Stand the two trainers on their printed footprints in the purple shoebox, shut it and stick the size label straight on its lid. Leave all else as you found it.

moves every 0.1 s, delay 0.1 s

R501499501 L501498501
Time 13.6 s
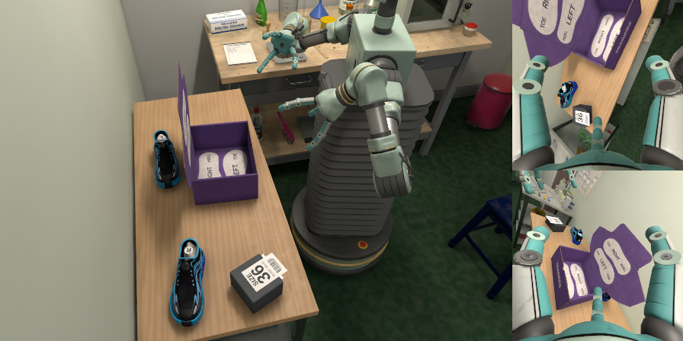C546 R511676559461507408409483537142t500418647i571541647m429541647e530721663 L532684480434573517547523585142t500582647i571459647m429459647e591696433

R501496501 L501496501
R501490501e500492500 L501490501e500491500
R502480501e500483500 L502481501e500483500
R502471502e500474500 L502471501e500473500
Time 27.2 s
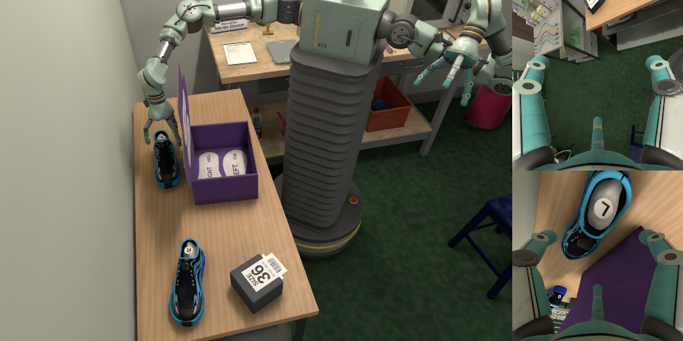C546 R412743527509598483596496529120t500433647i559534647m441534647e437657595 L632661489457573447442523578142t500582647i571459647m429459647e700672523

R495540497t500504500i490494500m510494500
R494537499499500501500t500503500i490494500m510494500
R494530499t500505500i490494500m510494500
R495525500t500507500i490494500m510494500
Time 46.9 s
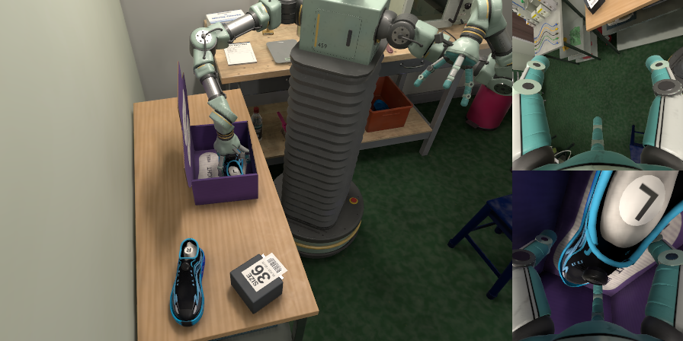C546 R471760512503600507401504485122t500430646i562536646m444533646e450666567 L632661488457573447442523578142t500582647i571459647m429459647e700672523

Ri495497501
hold
R500498502m499500500
hold
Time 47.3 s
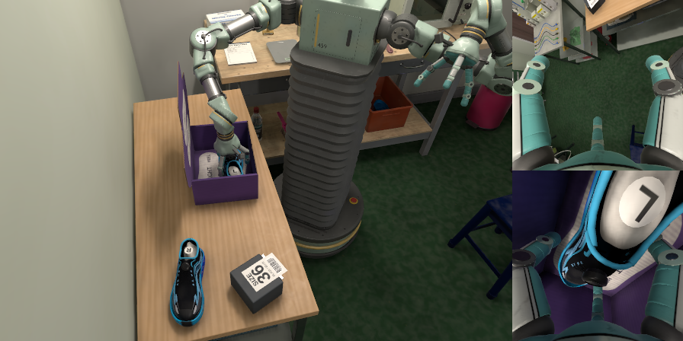C546 R471760512503600507401504485116t500434646i558533646m443533646e450666567 L632661488457573447442523578142t500582647i571459647m429459647e700672523

R501498501
hold
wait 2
R500497502
R500489502
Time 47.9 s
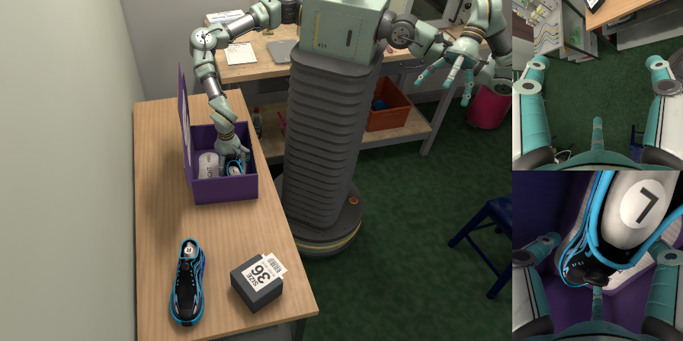C546 R471760512503600507401504485116t500434646i557533647m443533646e450666567 L632661488457573447442523578142t500582647i571459647m429459647e700672523

R500477502
R500460501
R500446501
R499438501
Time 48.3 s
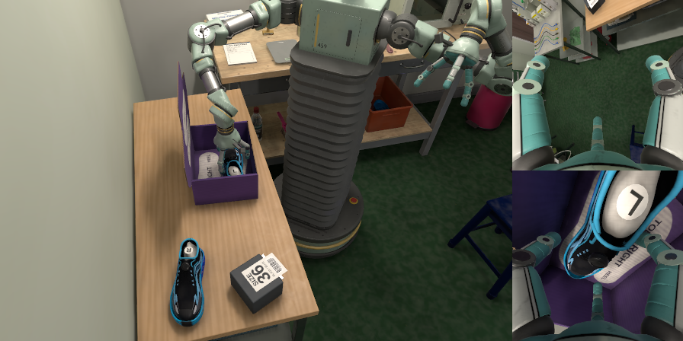C546 R471751512503600507401504485116t500434646i557533647m443533646e449662568 L632661488457573447442523578142t500582647i571459647m429459647e700672523

R499439502
R500449502
R500462502
R500478502
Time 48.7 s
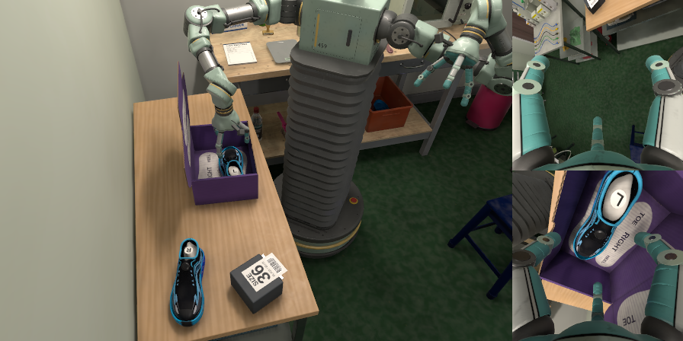C546 R471730512503600506401504485116t500434646i557533647m443533646e447647571 L632661488457573447442523578142t500582647i571459647m429459647e700672523

R499490501
hold
hold
hold
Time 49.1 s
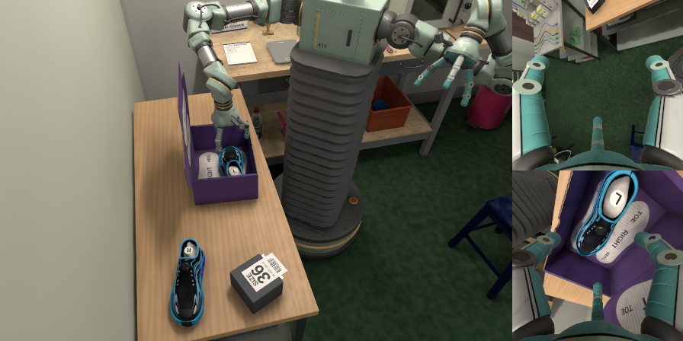C546 R471728512503600507401504485116t500434646i557533647m443533646e447646571 L632661488457573447442523578142t500582647i571459647m429459647e700672523

hold
B501502496
B502506488
B504510478
B505514469
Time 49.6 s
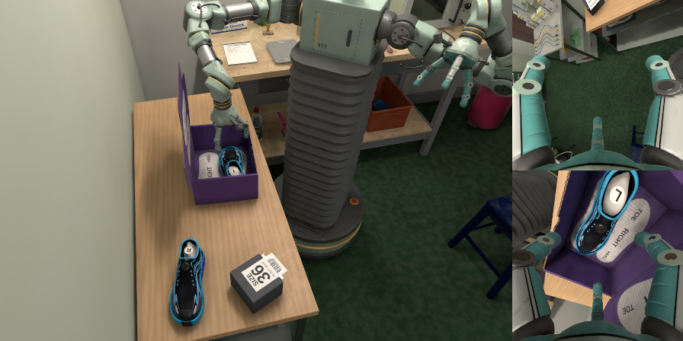C546 R470728514503600507401504488116t500434646i557533647m443533646e448646573 L630661486456573448445523580142t500582647i571459647m429459647e699672518

B508518461
B509522452
B511526444
B512529437
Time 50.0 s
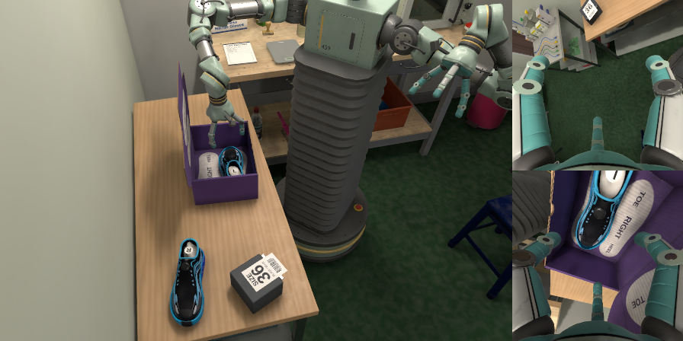C546 R465728521504600506400504501116t500434646i557533647m443533646e451646583 L620661473449573454455523586142t500582647i571459647m429459647e693672497

B514532431
B515534425
B516536420
B517538416
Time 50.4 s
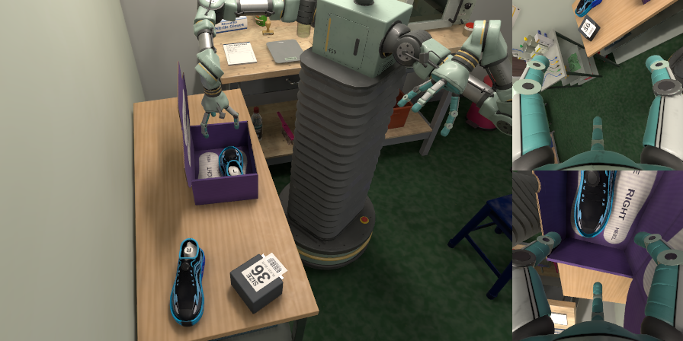C546 R461728532505600505402504518116t500434646i557533647m443533646e456646594 L605661458442573464471523593142t500582647i571459647m429459647e683672473

B518539413
B519540411
B519540410
B519540410
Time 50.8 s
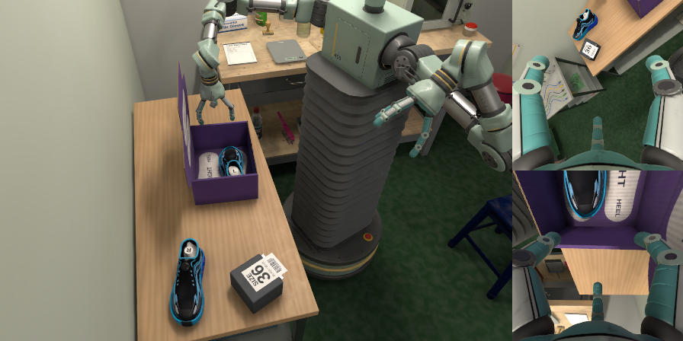C546 R458728551506600504410504544116t500434646i557533647m443533646e472646613 L577661440435573481497523597142t500582647i571459647m429459647e652672430

B518540411
B518539414
B517538417
B517536420
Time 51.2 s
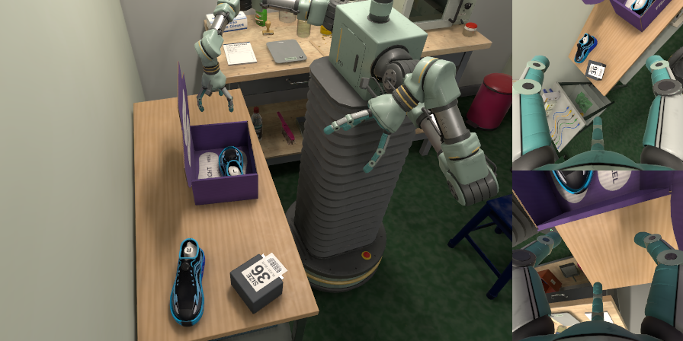C546 R459728568507600502424504564116t500434646i557533647m443533646e488646625 L548661431432573497520523595142t500582647i571459647m429459647e619672403

B515534424
B514532430
B512529437
B511525444
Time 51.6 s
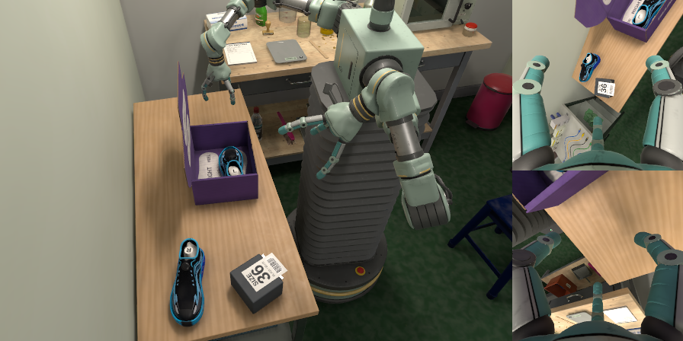C546 R463728581507600501438504578116t500434646i557533647m443533646e503646631 L523661430433573511539523589142t500582647i571459647m429459647e588672388

B509521452
B508518461
B506515469
B504510478
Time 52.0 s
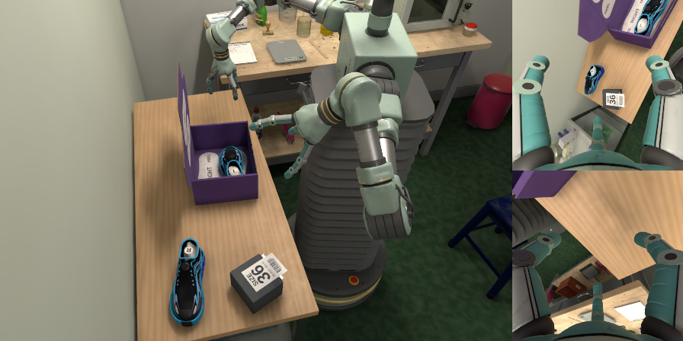C546 R467728588507600500447504585116t500434646i557533647m443533646e512646634 L509661431434573518549523584142t500582647i571459647m429459647e568672382

B502506487
hold
hold
hold
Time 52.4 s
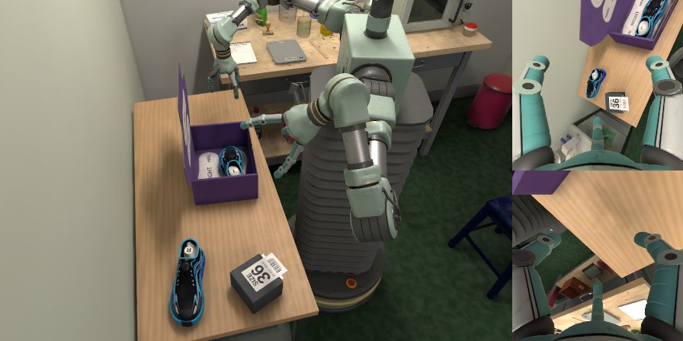C546 R468728589507600500449504586116t500434646i557533647m443533646e514646634 L506661432435573520551523583142t500582647i571459647m429459647e564672381

hold
hold
hold
L497506497502496498500t500498501i498501501m502501501
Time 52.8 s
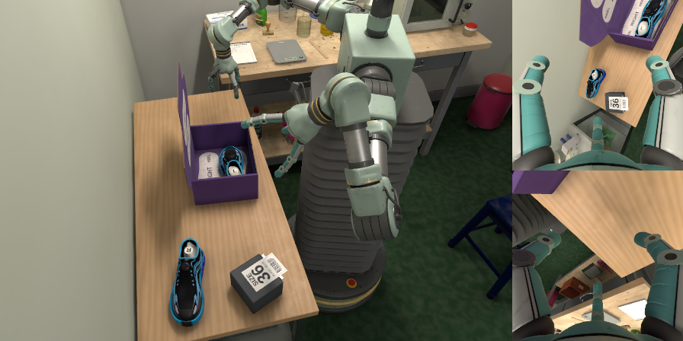C546 R468728589507600500449504586116t500434646i557533647m443533646e514646634 L506661432435573520551523583142t500582647i571459647m429459647e564672381

L492513494505491496500t500492503i490506504m510506504
L484525490509483493500t500497501i497502502m503502502
L477532486512478491500t500492502i489506503m511506503
L472539483514473489500t500487503i482510504m518510504
